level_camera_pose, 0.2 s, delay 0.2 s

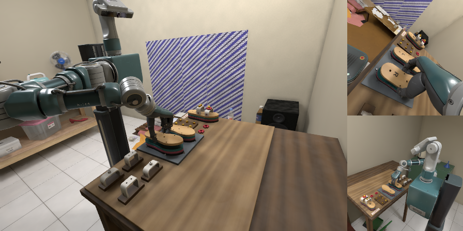R -75 312 558, 4 100 -2, 56 0 83, 48, tips 15 11 124, 24 73 125, 6 75 126, -10 43 56, -22 42 51. Base. Camera 390, -3 39 92, 100 9 0
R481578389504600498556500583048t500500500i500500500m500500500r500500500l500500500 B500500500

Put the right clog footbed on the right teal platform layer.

R481580389506600498556499583034t501520498i499492499m499490498
